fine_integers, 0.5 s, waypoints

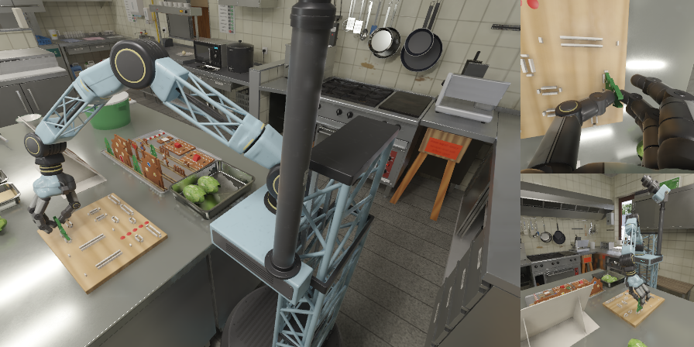R 703 473 104, -16 23 -96, 2 97 23, 1, tips 0 1 170, 30 48 179, 0 26 178, -30 48 179. Base. Camera -263 559 794, 51 -64 -57, -77 -64 3
70311,47280,10360,-45,-29607,-3414,128,0,120,16960,3034,4801,17859,0,2578,17842,-3034,4802,17859,0,0,0

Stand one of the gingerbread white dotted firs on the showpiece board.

70366,47221,9223,-187,-29663,-3456,0,0,203,16938,3034,4836,17862,0,1884,17634,-3034,4836,17862,6,0,2
